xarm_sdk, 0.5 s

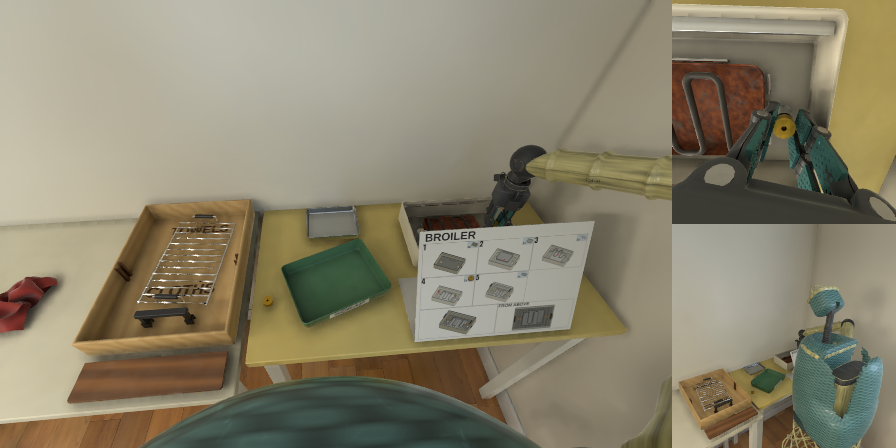R 739 -561 79, -1 0 -100, -25 -97 0, 24. Base. Head -4 47. Camera 130 -7 763, 68 -5 -73, -7 -100 0
arm.set_servo_cartesian([739.2, -560.7, 79.1, 179.9, 0.4, -14.7])
arm.set_gripper_position(184)
base.move(0.0, 0.0, 0.0)
head.move(-3.9, 47.0)

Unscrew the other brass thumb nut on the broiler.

arm.set_servo_cartesian([739.5, -561.5, 79.2, 180.5, 0.0, 45.3])
arm.set_gripper_position(149)
head.move(-3.9, 47.1)
